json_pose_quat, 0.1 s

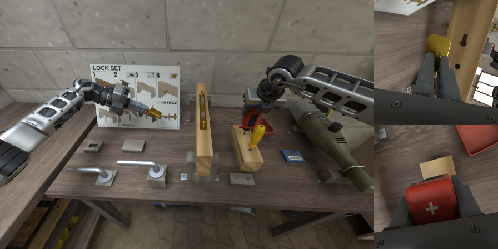R 548 -228 999, 37 -1 -93, -3 -100 0, 42. L 575 190 986, 14 -86 -48, -6 -50 87, 7. Base. Head 2 44. Camera 123 3 1342, 72 3 -69, 3 -100 0
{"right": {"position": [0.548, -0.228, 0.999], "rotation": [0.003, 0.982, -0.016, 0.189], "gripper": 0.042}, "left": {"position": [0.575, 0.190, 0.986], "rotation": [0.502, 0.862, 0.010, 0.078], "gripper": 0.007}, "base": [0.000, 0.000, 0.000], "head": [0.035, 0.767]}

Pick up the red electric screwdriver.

{"right": {"position": [0.548, -0.228, 1.028], "rotation": [0.003, 0.982, -0.016, 0.191], "gripper": 0.032}, "left": {"position": [0.575, 0.191, 0.986], "rotation": [0.502, 0.861, 0.009, 0.078], "gripper": 0.000}}
